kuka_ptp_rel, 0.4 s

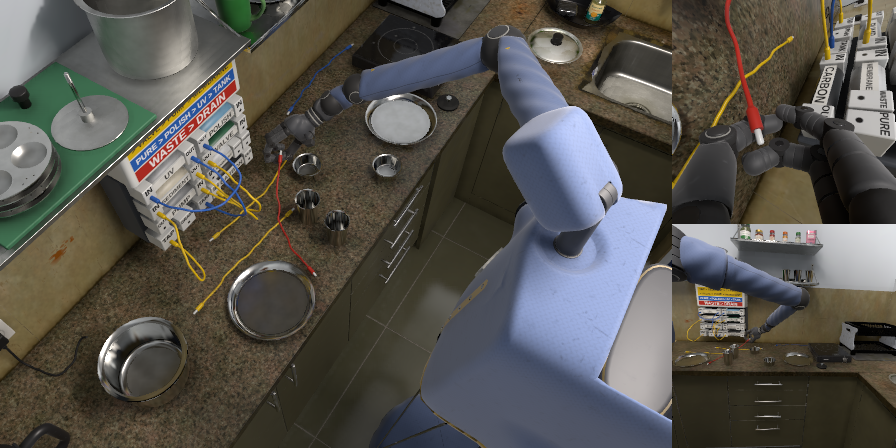R joints 72 57 -101 83 -10 23 73, 926 -309 113, 46 73 -51, 38 36 85, 0, tips 0 -13 171, 15 -1 172, -15 -25 120. Torso joints 856. Base. Camera 107 567 1502, 30 -47 -83, -84 -54 0

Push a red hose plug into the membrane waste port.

PTP_REL {A1 1.12, A2 1.07, A3 -1.20, A4 -1.98, A5 0.12, A6 3.16, A7 -0.18}
